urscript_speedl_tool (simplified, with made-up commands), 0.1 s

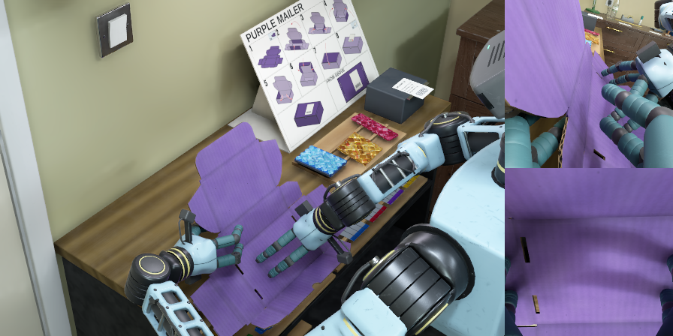R 82 1067 1142, -46 81 35, -63 -2 -78, 112, tips 18 -77 124, 19 77 124, -19 78 124, -19 -78 123. L -38 988 1082, 60 25 76, 80 -23 -56, 31, tips 19 19 131, 19 -28 133, -19 -21 132, -19 19 131. Base. Camera 1879, 0 61 80, 100 -1 0

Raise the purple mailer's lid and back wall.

right: speedl(in_tool([0.000, 0.000, 0.000, 0.00, 0.00, 0.00]), a=5)
right: rq_move(0)
right: set_thumb([0.000, 0.000, 0.000])
right: set_index([0.000, 0.000, 0.000])
right: set_middle([0.000, 0.000, 0.000])
right: set_ring([0.000, 0.000, 0.000])
left: speedl(in_tool([-0.025, 0.048, 0.010, 0.02, -0.03, 1.17]), a=5)
left: rq_move(220)
left: set_thumb([0.000, 0.000, 0.000])
left: set_index([0.000, 0.012, -0.006])
left: set_middle([0.000, 0.000, 0.000])
left: set_ring([0.000, 0.000, 0.000])
set_base([0.000, 0.000, 0.00])
